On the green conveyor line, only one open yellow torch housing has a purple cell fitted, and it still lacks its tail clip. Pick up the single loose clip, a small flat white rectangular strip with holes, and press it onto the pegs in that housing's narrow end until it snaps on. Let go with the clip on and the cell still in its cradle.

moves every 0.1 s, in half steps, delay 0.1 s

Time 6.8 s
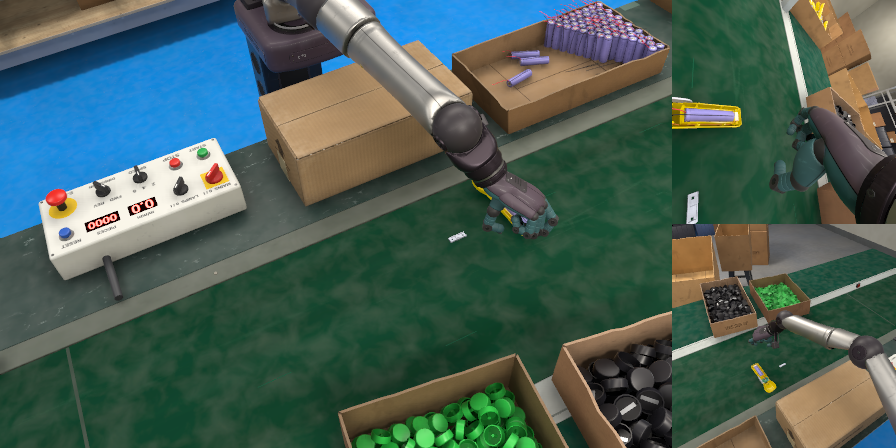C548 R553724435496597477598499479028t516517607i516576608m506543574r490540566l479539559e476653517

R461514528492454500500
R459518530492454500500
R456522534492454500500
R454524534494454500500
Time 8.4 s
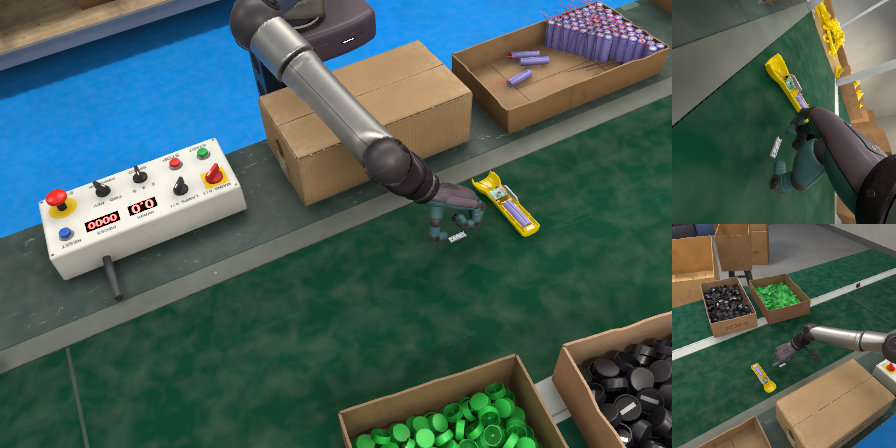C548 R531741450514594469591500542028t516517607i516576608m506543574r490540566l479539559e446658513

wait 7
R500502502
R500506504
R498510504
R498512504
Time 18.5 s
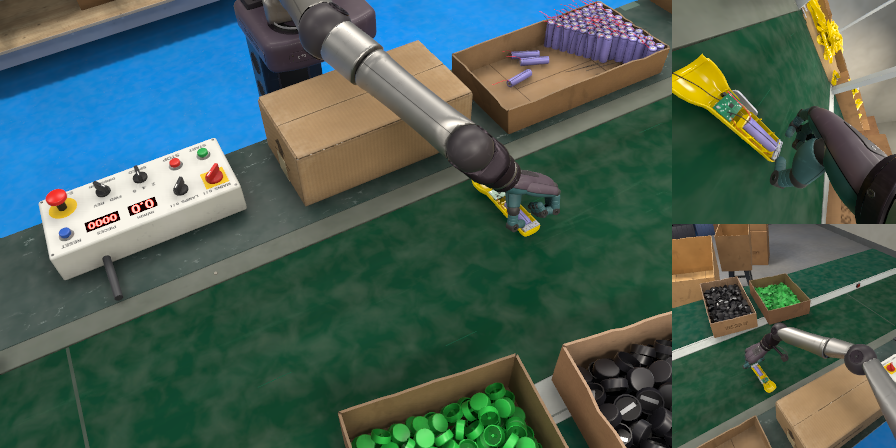C548 R565737451516594470589500545013t517527607i518567608m506543574r490540566l479539560e475666514

R496500500i500495500
Rt500504500
R498500502t499498498i500494498m500500499r500500499l500500499
R498500502t500500499i500499499m499500500r499500500l501500500
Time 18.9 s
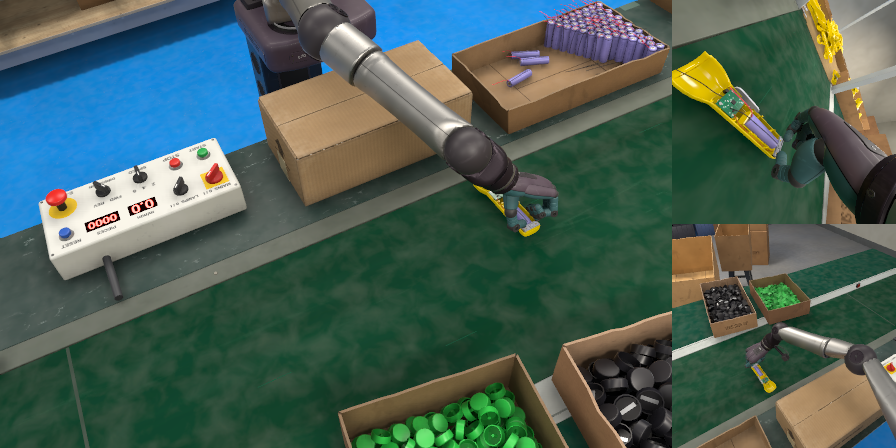C548 R565737451516594470589500545007t518530607i518562608m506543574r490540566l479539560e475666514

R498502502t500501498i500497498m500500499r500500499
R498504502t501508497i501494497m500500497r500500497l500500498
R498506502t500501500i500500501m500500501r500500501l500500501
R498506502t500500502i499503502r500500501l500500501
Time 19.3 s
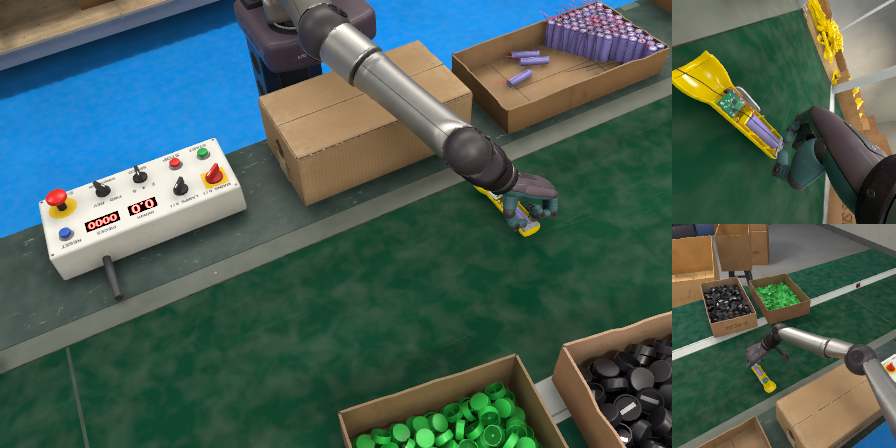C548 R565738451516594470589500545001t518534604i519556605m506543572r490540564l479539558e475666514

R498508502t500498502m500500502
R498508500
R498512502i500502501
R498514502
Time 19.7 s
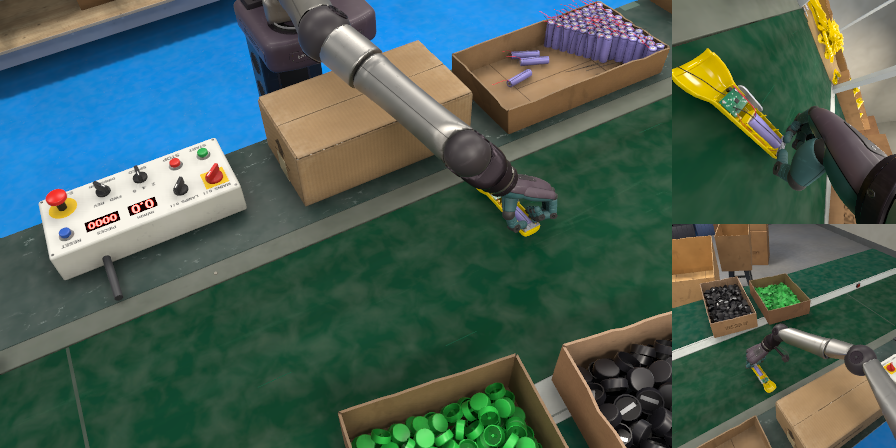C548 R564738451516594470589500545004t518533606i518560607m506543574r490540566l479539560e475667513

R498516502i500502502
R498518504i499503502
R498520504
R498520504500500502500t500499502
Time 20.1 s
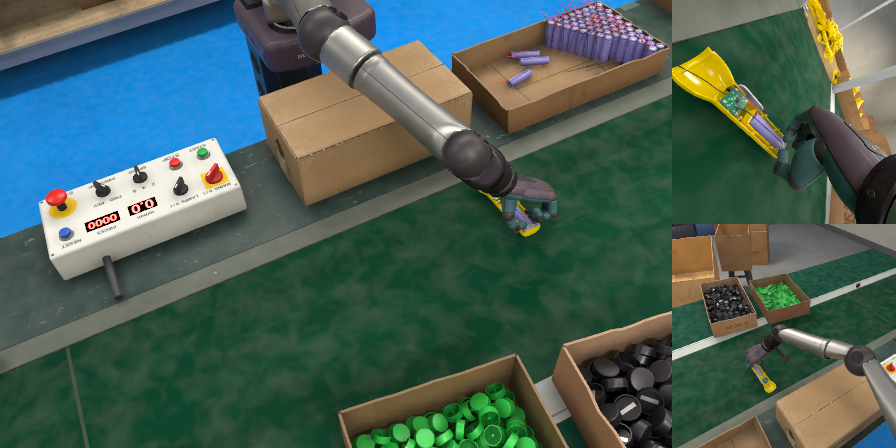C548 R564739451516594470590499545003t518533605i518560606m506543574r490540566l479539560e475668513

R498520504i499503503
Ri499503504
hold
Ri499504504
Rt500498502
Rt500498503i499504505
hold
Rt500497503i499505505
R500514502t499483502i497519504
R500500502t497479502i496526503
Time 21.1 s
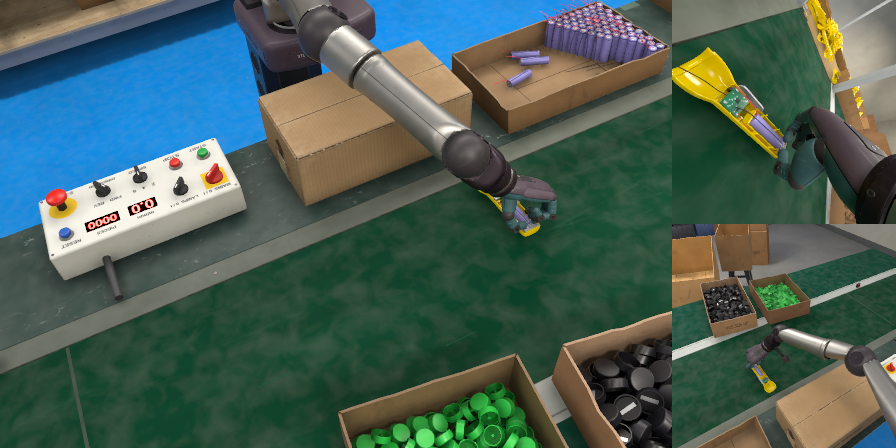C548 R564739451516594470590499544003t517534606i518560607m506543574r490540566l479539560e475668513

R500482502t498478500i496528502
R500462500t499491499i497520500
R498430502t500501498i500500498
R494412508t500504499i501490499
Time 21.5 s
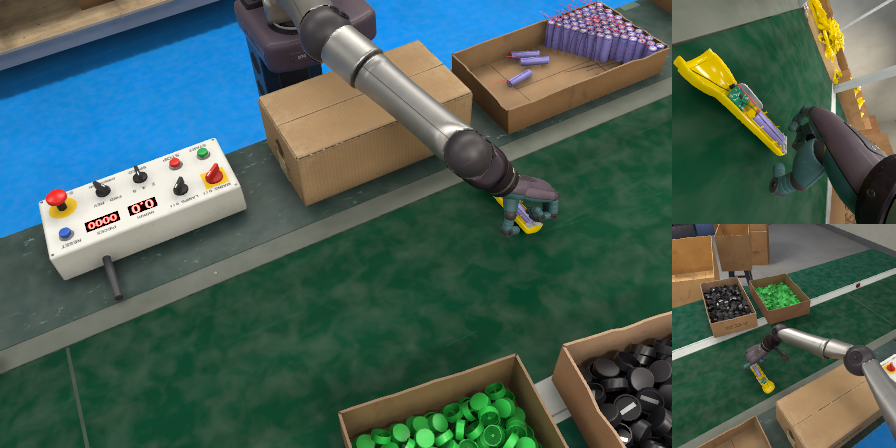C548 R565736451515594470590500545038t515513608i514589609m506543574r490540566l479539560e475664514

R491406516i502488499
R487410523
R485422527
R485438527i500499500
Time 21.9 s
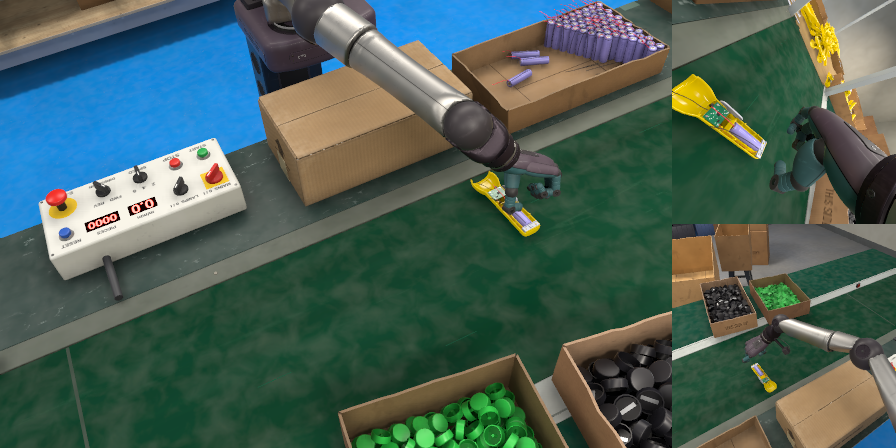C548 R563721453515594469590500544028t516517607i516577608m506543574r490540566l479539560e471654516

R489456522
R493476514
hold
hold
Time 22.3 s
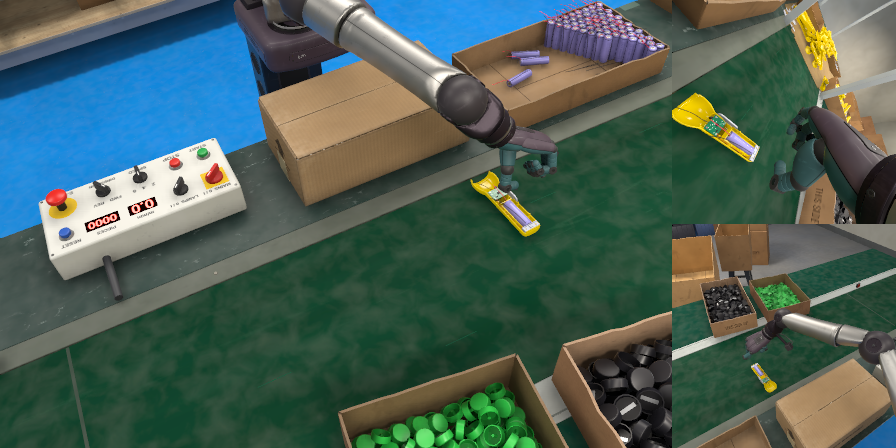C548 R562715456515594469590500544028t516517607i516577608m506543574r490540566l479539560e469649517

hold
hold
hold
hold
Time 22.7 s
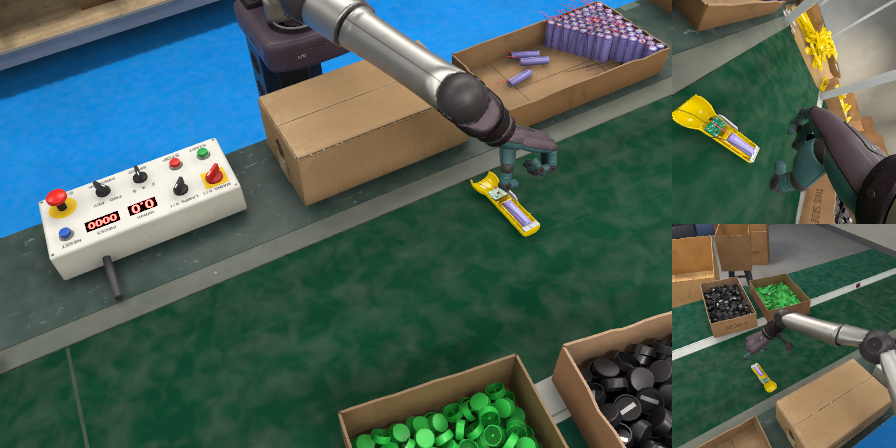C548 R562715456515594470590500545028t516517607i516577608m506543574r490540566l479539560e468649517

hold
hold
hold
hold
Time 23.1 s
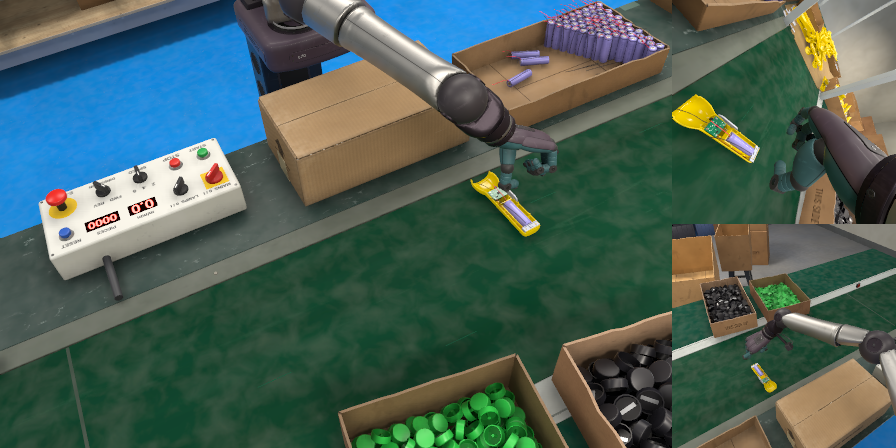C548 R562715456515594470590500545028t516517607i516577608m506543574r490540566l479539560e468649517

done
